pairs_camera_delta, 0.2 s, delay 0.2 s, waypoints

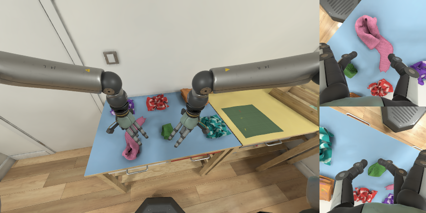R 144 136 566, 0 73 69, -79 42 -44, 24, tips 0 -22 145, 23 102 129, 0 20 147, -23 102 129. L -165 136 573, 0 73 68, -83 -38 40, 76, tips 0 48 145, 23 -100 132, 0 -46 146, -23 -103 129. Base. Camera 1414, 0 -73 -69

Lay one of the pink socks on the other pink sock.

R: position x=+0 y=+0 z=+0 rotation rx=+0.0 ry=-0.6 rz=-0.1 grip=+1 thumb thumb_x=+0 thumb_y=+0 thumb_z=+0 index index_x=+0 index_y=+0 index_z=+0 middle middle_x=+0 middle_y=+0 middle_z=+0 ring ring_x=+0 ring_y=+0 ring_z=-1 | L: position x=+0 y=+13 z=+21 rotation rx=+0.3 ry=-12.8 rz=-12.1 grip=-1 thumb thumb_x=+0 thumb_y=-1 thumb_z=+0 index index_x=+0 index_y=-4 index_z=-4 middle middle_x=+0 middle_y=+0 middle_z=+0 ring ring_x=+0 ring_y=+0 ring_z=+0 | base forward=+0 left=+0 turn_left=+0.0
